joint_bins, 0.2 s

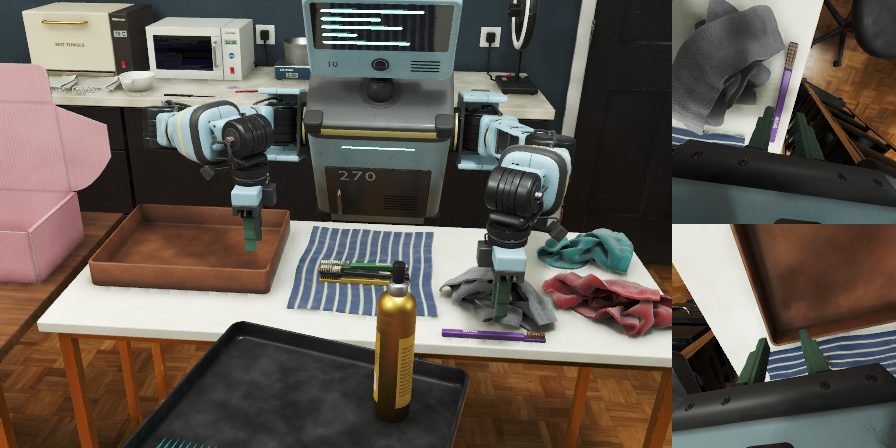R joints 139 41 -89 93 100 -99 -37, 558 -223 906, 1 1 -100, -100 0 -1, 40. L joints 134 21 -89 48 92 -98 -63, 691 229 875, 0 1 -100, 100 0 0, 27. Torso joints 259. Base. Camera 1674 38 1477, -90 -8 -43, -9 100 1

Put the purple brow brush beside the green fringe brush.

129 128 128 128 128 127 128 93 129 130 122 132 133 133 130 63 127 128 128 128
